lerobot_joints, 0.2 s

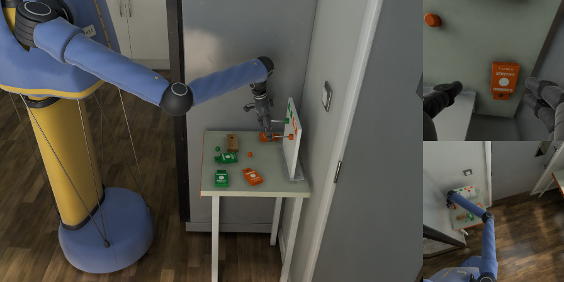R joints 68 4 -76 68 -79 -33 33, 874 176 70, 22 10 -97, -38 93 1, 102, tips 0 -63 177, 15 62 178, -15 63 178. Torso joints 811. Base. Camera 1073 -1338 1073, -24 78 -58, 95 30 0
{"j1.pos": 67.8, "j2.pos": 4.3, "j3.pos": -76.0, "j4.pos": 68.0, "j5.pos": -79.2, "j6.pos": -33.0, "j7.pos": 32.7, "grip.pos": 67, "thumb_x.pos": 0.0, "thumb_y.pos": -62.6, "thumb_z.pos": 176.6, "index_x.pos": 15.2, "index_y.pos": 61.5, "index_z.pos": 177.8, "middle_x.pos": -15.2, "middle_y.pos": 62.9, "middle_z.pos": 177.9, "t1.pos": 810.8, "forward.pos": 0.0, "left.pos": 0.0, "turn_left.pos": 0.0}

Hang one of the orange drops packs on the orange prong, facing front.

{"j1.pos": 72.3, "j2.pos": -1.7, "j3.pos": -81.0, "j4.pos": 54.6, "j5.pos": -82.7, "j6.pos": -22.7, "j7.pos": 31.0, "grip.pos": 66, "thumb_x.pos": 0.0, "thumb_y.pos": -61.7, "thumb_z.pos": 176.6, "index_x.pos": 15.2, "index_y.pos": 61.6, "index_z.pos": 177.8, "middle_x.pos": -15.2, "middle_y.pos": 60.9, "middle_z.pos": 177.9, "t1.pos": 810.2, "forward.pos": 0.0, "left.pos": 0.0, "turn_left.pos": 0.0}
